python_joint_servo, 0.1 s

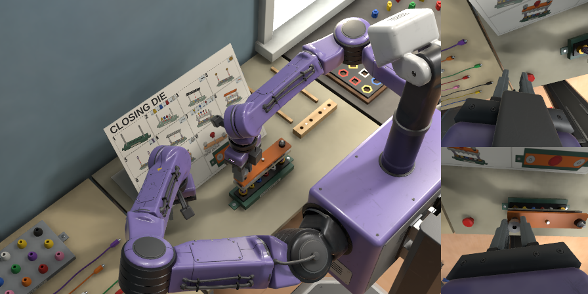R joints 90 9 82 97 -61 -98 -74, 400 67 131, 0 0 -100, 21 -98 0, 25. L joints 127 59 39 120 -61 -78 44, 429 263 132, 0 0 -100, -50 -87 0, 26. Torso joints 700. Base. Camera -234 704 1496, 43 -39 -81, -69 -72 -2
right.servo_j([1.563, 0.161, 1.426, 1.697, -1.072, -1.711, -1.298])
right.gripper.move(0.025)
left.servo_j([2.209, 1.033, 0.686, 2.102, -1.063, -1.354, 0.762])
left.gripper.move(0.026)
torso.move(0.700)
base.move(0.000, 0.000, 0.000)

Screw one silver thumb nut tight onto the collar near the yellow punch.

right.servo_j([1.665, 0.145, 1.331, 1.702, -1.034, -1.589, -0.625])
right.gripper.move(0.000)
left.servo_j([2.207, 1.032, 0.685, 2.100, -1.065, -1.352, 0.761])
